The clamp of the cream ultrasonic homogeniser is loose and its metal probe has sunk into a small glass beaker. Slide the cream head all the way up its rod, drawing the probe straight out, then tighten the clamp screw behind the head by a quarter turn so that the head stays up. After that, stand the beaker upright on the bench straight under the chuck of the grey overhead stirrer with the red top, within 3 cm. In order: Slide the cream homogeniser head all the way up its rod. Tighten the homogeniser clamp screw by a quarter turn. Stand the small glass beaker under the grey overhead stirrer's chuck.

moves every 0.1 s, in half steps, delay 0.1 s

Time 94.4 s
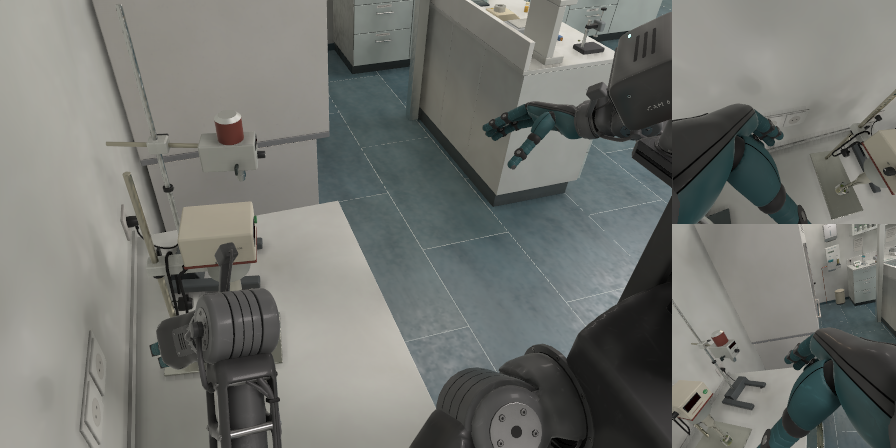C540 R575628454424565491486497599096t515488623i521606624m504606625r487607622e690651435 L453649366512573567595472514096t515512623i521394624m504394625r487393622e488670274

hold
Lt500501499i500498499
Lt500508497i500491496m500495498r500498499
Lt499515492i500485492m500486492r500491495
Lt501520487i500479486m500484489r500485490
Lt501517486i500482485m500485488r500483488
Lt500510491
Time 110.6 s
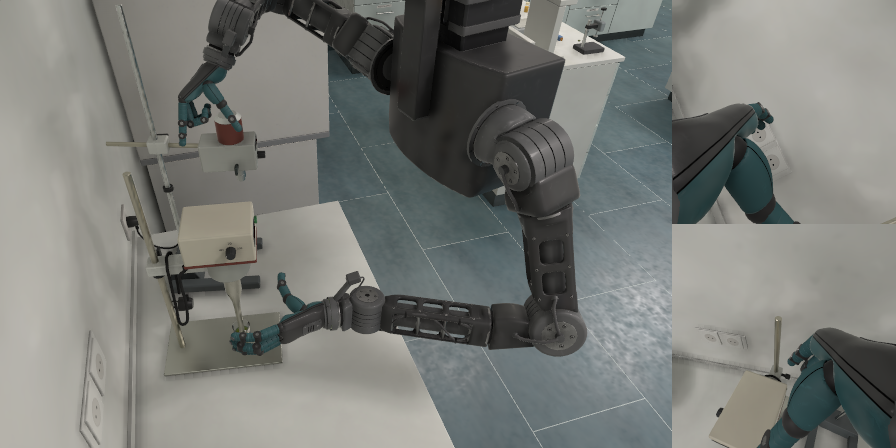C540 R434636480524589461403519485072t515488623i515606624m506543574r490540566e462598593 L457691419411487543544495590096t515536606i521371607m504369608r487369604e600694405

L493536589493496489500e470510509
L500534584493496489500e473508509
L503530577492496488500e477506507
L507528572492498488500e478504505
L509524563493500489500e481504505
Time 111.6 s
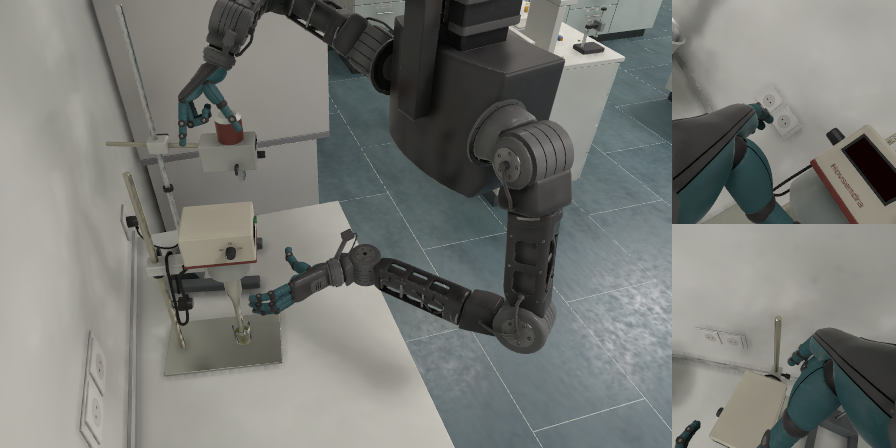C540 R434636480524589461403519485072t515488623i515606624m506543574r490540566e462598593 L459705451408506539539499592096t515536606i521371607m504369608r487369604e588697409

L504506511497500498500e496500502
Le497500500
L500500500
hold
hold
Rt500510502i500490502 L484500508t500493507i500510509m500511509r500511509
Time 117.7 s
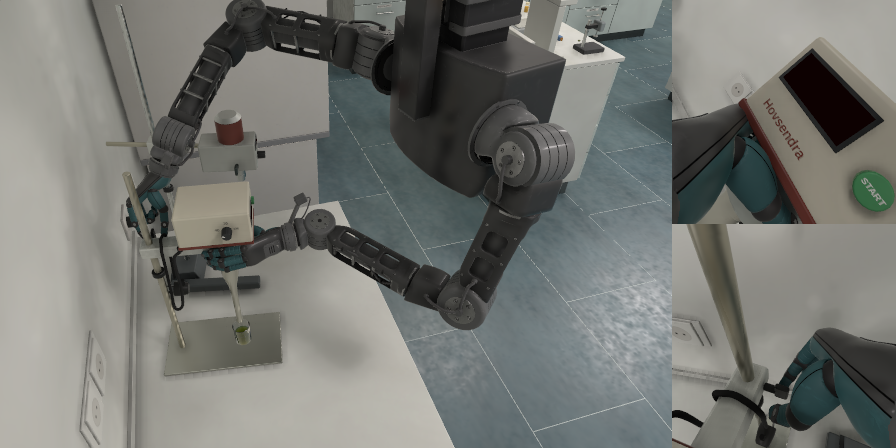C540 R395694470523589461403519487012t515528625i515565626m506544575r490540566e445611568 L434691465408507538538499592096t505511622i517395624m502401625r486399621e563699424

R491494498
hold
hold
hold
Rt500506500i500494500
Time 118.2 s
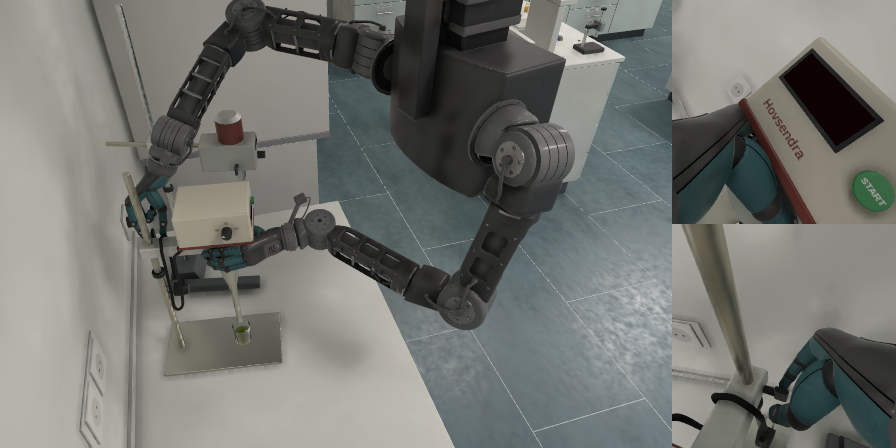C540 R395693470523589461403519487012t515528625i515565626m506544575r490540566e445611568 L434691465408507538538499592096t505511622i517395624m502401625r486399621e563699424

hold
Rt500506500i501493500
Rt500505500i501493500
Rt500505500i500498500
Rt500505500i500499499
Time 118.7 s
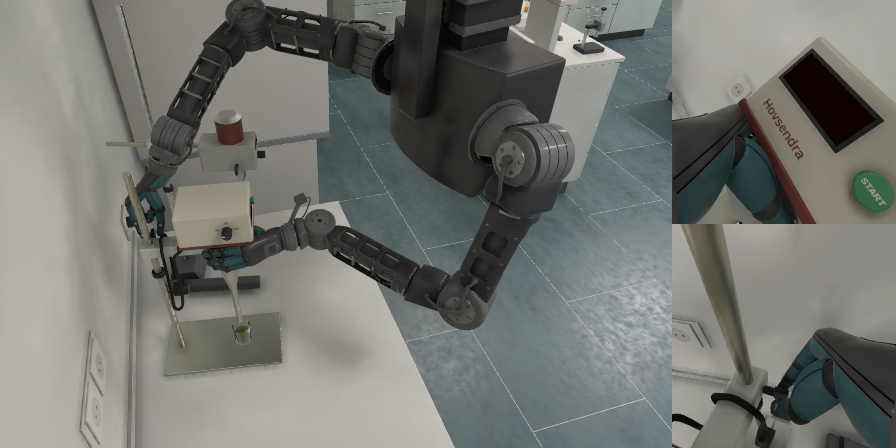C540 R394693470523589461403519487002t515535625i516560627m506544575r490540566e445611568 L434691465408507538538499592096t505511622i517395624m502401625r486399621e563699424

R497498500500500497500t500506500
R496500499499500489500t500502499i501494498
R493500499498502480500t502516493i504479493m500500498r500500498
R490500500498504470500t504529485i507466484m500500497r500500497
R490500500496504463500t506537478i508460476m500500497r500500497
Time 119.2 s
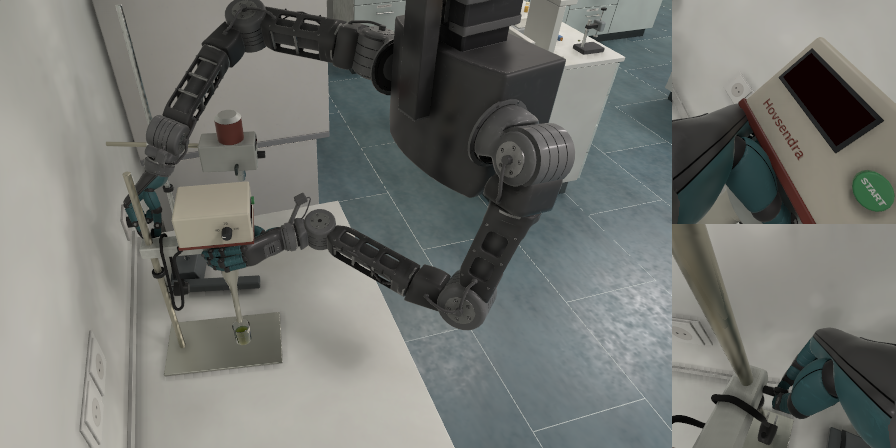C540 R394693470529587460404526488000t515540624i516558626m506544574r490540566e444611567 L434691465408507538538499592096t505511622i517395624m502401625r486399621e563699424

R490500500496502461500m500500497r500500497
R492500501497502459500i508462477m500500497r500500497
R493502499497504459500m500500497r500500497
R494502501497504459500m500500497r500500497
R494502501498504460500
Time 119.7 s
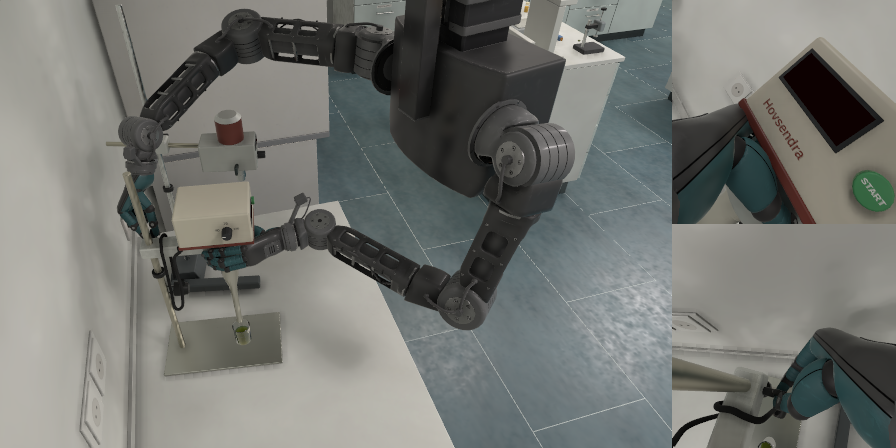C540 R394694470554572456418556490000t514540624i516556626m506544569r490540561e442617562 L434691465408506538538499593096t505511622i517395624m502401625r486399621e563699424

R494502501500506459500m500500497r500501497
R494504501500506459500
R497504500500506459500m500500497
R497504500500506459500m500500497r500501499
R497504500498508460500
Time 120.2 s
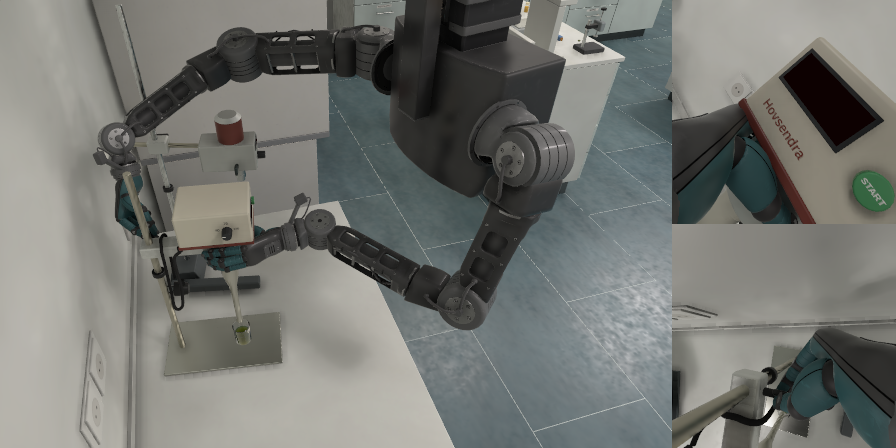C540 R393694470573549452441580493000t514540624i516557626m506544565r490541557e440625551 L434691465408506538538499593096t505511622i517395624m502401625r486399621e563699424

R499504502499506466500
R500502500500504474500t507537478m500501499r500501499
R500500500501502486500
hold
hold
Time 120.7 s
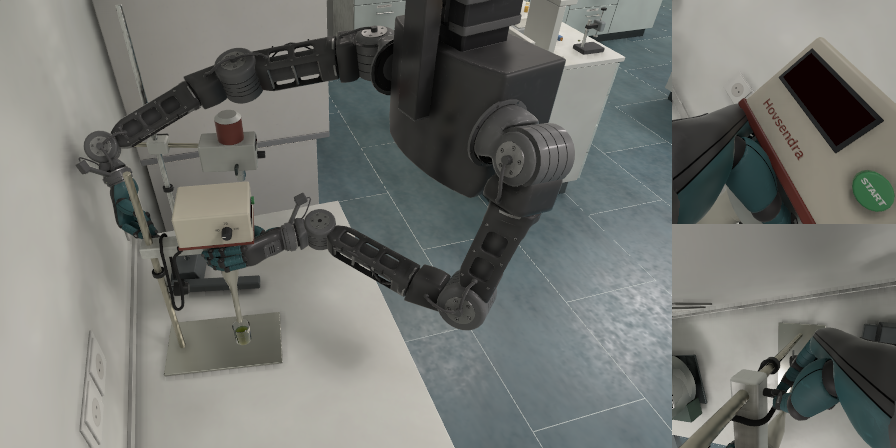C540 R393694470580530448462592495000t515540624i516557626m507545563r490543556e441632540 L434691465408506538538499592096t505511622i517395624m502401625r486399621e563699424

Rt505527487i506472486
Rt501508497i501491497
R503498500t500499500i500501500
Rt500497500i500503500
Rt500494500i500504500m500500501r500500501
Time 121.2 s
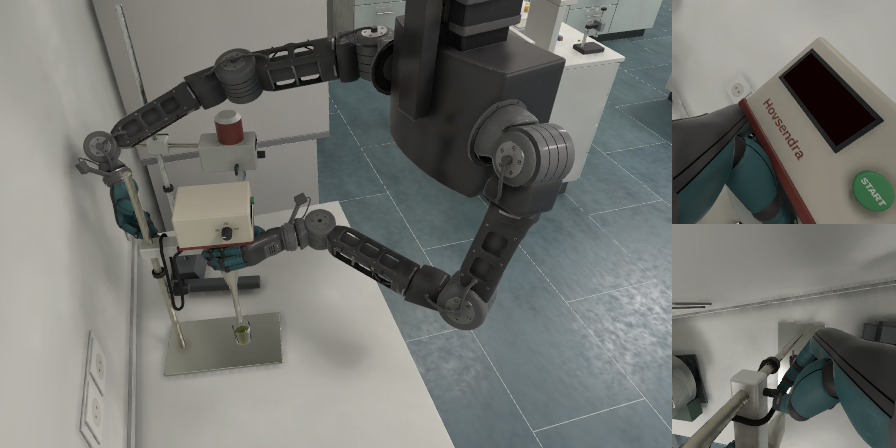C540 R393694470580530448462592495000t515539624i516558626m507545563r490543556e441632539 L434691465408506538538499592096t505511622i517395624m502401625r486399621e563699424

Rt500493500m500500502r500498505
Rt500495500i499502499m500499507r500499505
Rm500499504r500499505
R493496499500500503500i499500499m500499507r500499505
R491494498501498511500i500499500m500500505r500499505
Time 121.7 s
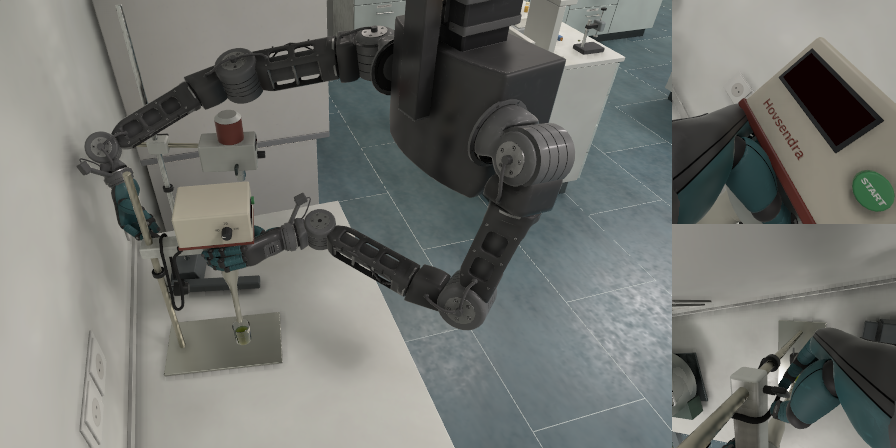C540 R394694470580529448463593495007t515532624i515563626m507544567r490541560e441632540 L434691465408507538538499592096t505511622i517395624m502401625r486399621e563699424

R490490497501494521500i500498500m500500505
R488484498500492528500
R488484498501492534500e499460543
R488482498503492538500
R491484498504492539500
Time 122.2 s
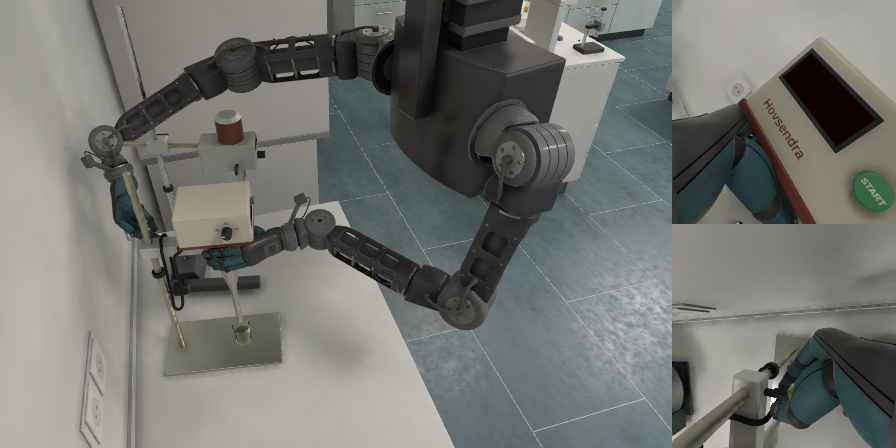C540 R393693470577541452450586494006t515532624i515562625m507544573r490540566e440626546 L434691465408507538538499592096t505511622i517395624m502401625r486399621e563699424

R494484498504494539500
R497486498503494538500
R495484496503494538500
R495486496506494538500
R495484496506494538500
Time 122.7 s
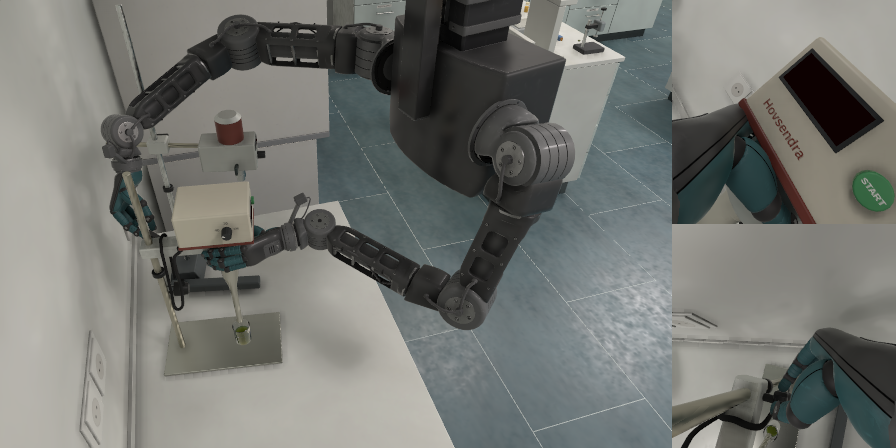C540 R391691470562567458424565492006t515532624i515562625m507544574r490540566e441617557 L434691465408507538538499592096t505511622i517395624m502401625r486399621e563699424

R497486498504494537500
R497488500503494538500
R498488499504494537500
R498488496504494531500
R498490496503496522500
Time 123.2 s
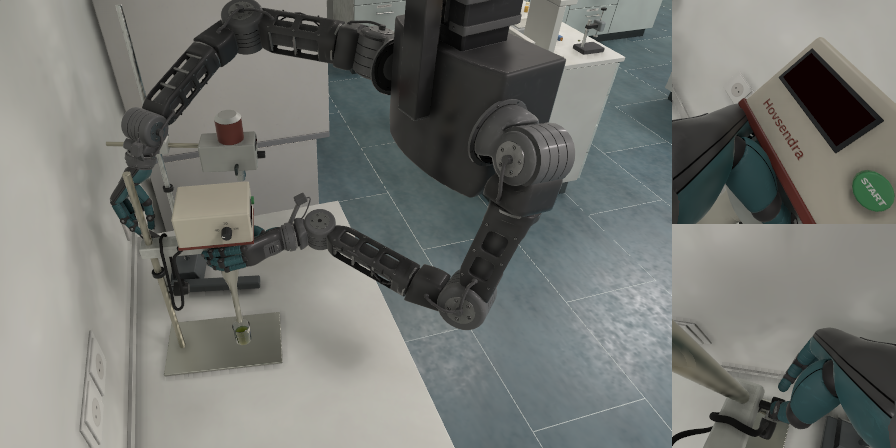C540 R390689470536586464407534489006t515532624i515562625m507544574r490540566e443610563 L434691465408507538538499592096t505511622i517395624m502401625r486399621e563699424

R497494498500498513500
hold
hold
R496498499
R493502499
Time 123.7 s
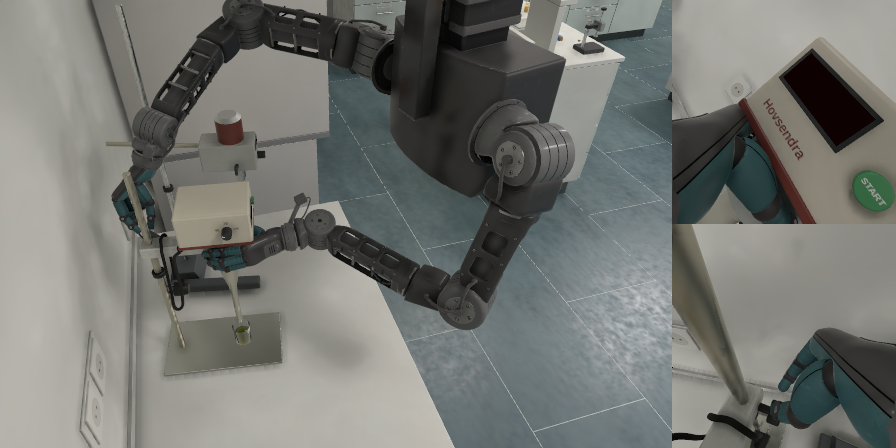C540 R390688470527590465404524487006t515532624i515562625m507544574r490540566e444608564 L434691465408507538538499592096t505511622i517395624m502401625r486399621e563699424

R490508500
R488510498
R488512498
R487510497
R486510499502500501500
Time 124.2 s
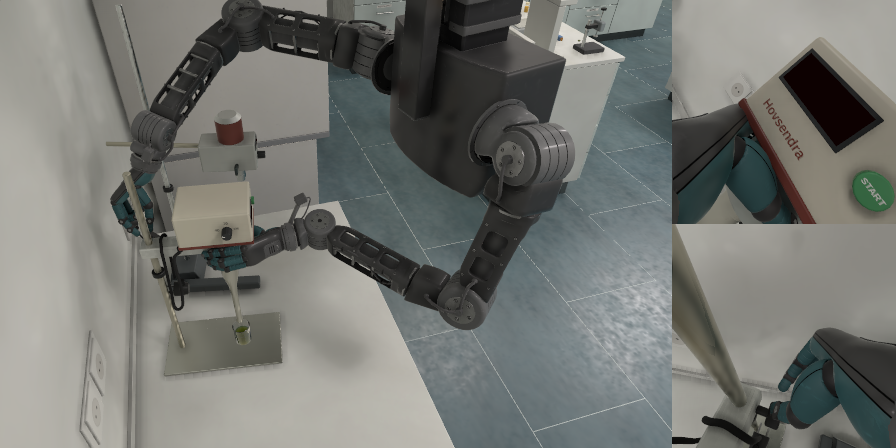C540 R389690469527590465404524487007t515531624i515562625m507544574r490540566e443609563 L434691465408507538538499592096t505511622i517395624m502401625r486399621e563699424

R486512499t500503500 L497478500
R487516500t500506500
R489522501t500509499
R492526501t500513498
R494528501t500517497
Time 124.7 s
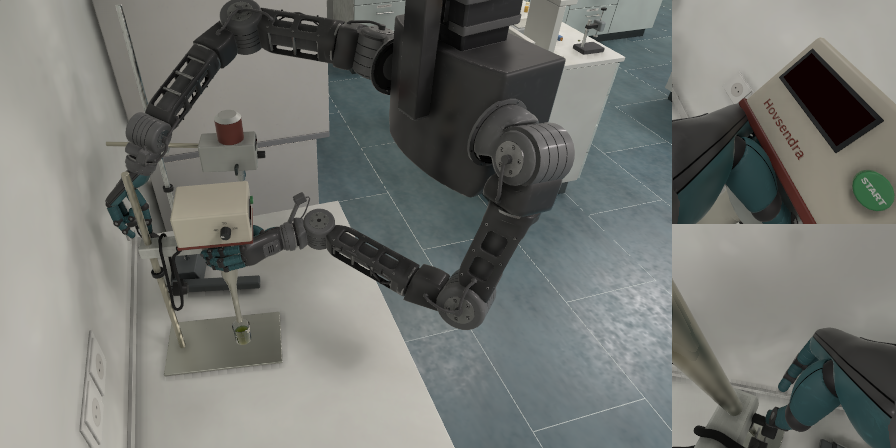C540 R386691469527590465404524487016t515522626i515562625m507544574r490540566e443610561 L433690465408507538538499592096t505511622i517395624m502401625r486399621e563698424

R497528500t499520496
Rt499523496
R500526500t499524495
Rt499526494
Rt498528493
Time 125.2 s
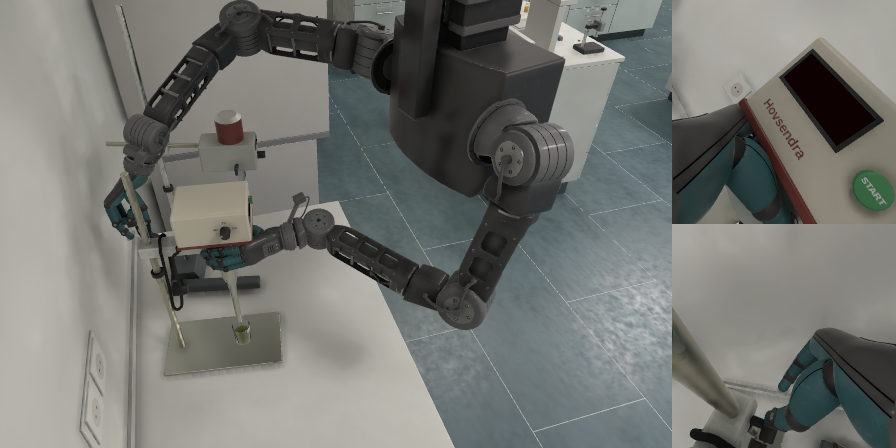C540 R385692469528589465404525487017t516521626i515562625m507544574r490540566e442611560 L433690465408507538538499592096t505511622i517394624m502401625r486399621e563698424

Rt498530493
Rt499532492
R499530502t499533491
R497536500t499534490
R497542500t499535489
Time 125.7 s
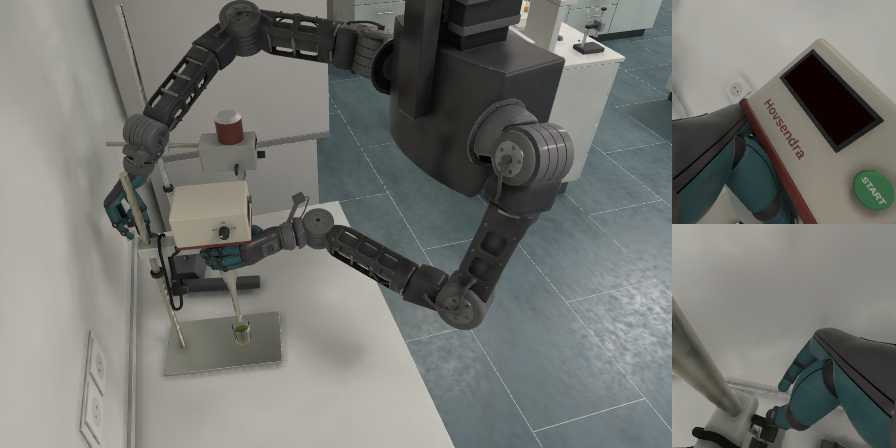C540 R385692469529589465404526487015t516523626i515562625m507544574r490540566e442611560 L433690465408507538538499592096t506510622i517394624m502400625r486399621e563698424

R499544502t499537488
R500548503
R500550503t500539487
hold
Rt499539486
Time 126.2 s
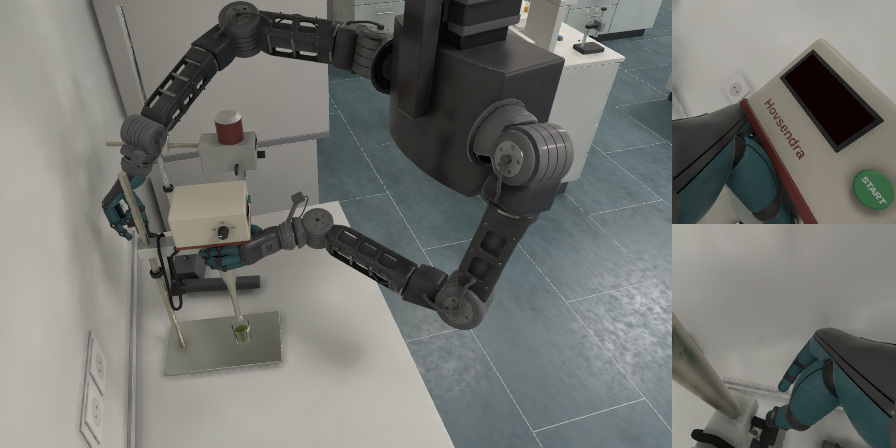C540 R384692469530589465405526486016t515522626i515562625m507544574r490540566e442612560 L432690465408507538538499592096t506510622i517394624m502400625r486399621e563698424

Rt499540486
hold
R503546502
R505542504t499540485
R509534505t499540485 L504486501
